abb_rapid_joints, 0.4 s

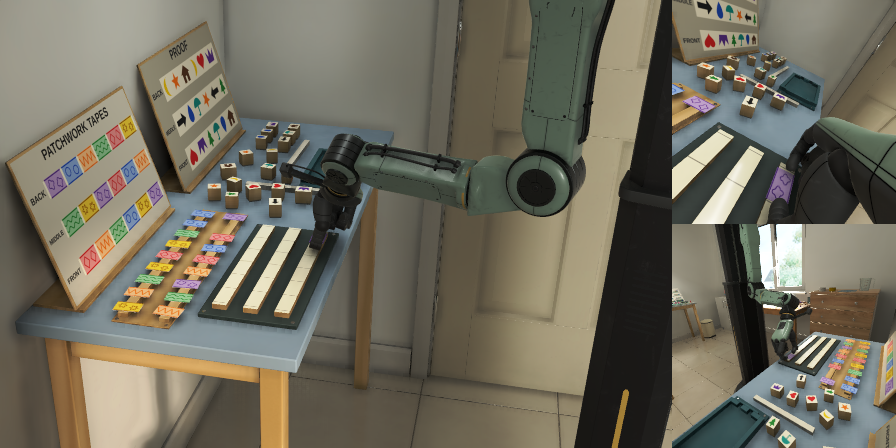R joints 2 -8 97 -34 -69 83, 497 -114 815, 21 5 -98, 27 -96 0, 25, tips 22 25 128, 23 86 130, 8 53 84, -14 50 74. Torso joints 772. Base. Camera -183 1212 1565, 40 -81 -43, -89 -45 3
MoveAbsJ [2.3,-8.2,97.3,-34.1,-69.1,83.2], vmax, fine, tool0;
g_MoveTo 25.1;
Set_thumb [22.5,25.4,128.3];
Set_index [22.6,86.5,130.1];
Set_middle [7.8,52.8,83.6];
Set_ring [-13.5,49.6,74.4];
Set_torso [771.6];
Set_base [0.0,0.0,0.0];

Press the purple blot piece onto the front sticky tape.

MoveAbsJ [0.8,-6.9,97.4,-36.0,-73.3,82.6], vmax, fine, tool0;
g_MoveTo 27.2;
Set_thumb [22.5,25.3,128.3];
Set_index [21.6,88.8,130.1];
Set_middle [7.8,52.8,86.6];
Set_ring [-13.5,49.1,76.9];
